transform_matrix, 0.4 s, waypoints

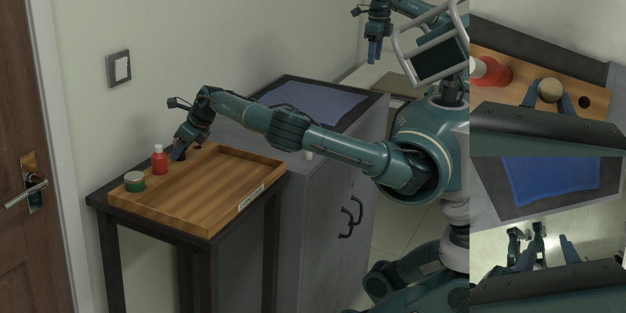R 327 -303 219, 0 0 -100, 0 -100 0, 46. L 663 298 49, 51 6 -86, 11 -99 0, 32. Base. Camera -221 1447 767, 46 -76 -45, -85 -52 0
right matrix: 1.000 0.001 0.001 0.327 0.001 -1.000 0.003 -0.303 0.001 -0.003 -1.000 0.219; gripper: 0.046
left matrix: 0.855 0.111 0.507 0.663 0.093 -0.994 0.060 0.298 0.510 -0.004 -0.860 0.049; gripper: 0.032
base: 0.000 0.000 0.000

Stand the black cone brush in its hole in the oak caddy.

right matrix: 1.000 -0.001 0.000 0.327 -0.001 -1.000 0.002 -0.303 0.000 -0.002 -1.000 0.219
left matrix: 0.856 0.111 0.505 0.663 0.094 -0.994 0.060 0.298 0.509 -0.004 -0.861 0.048; gripper: 0.054
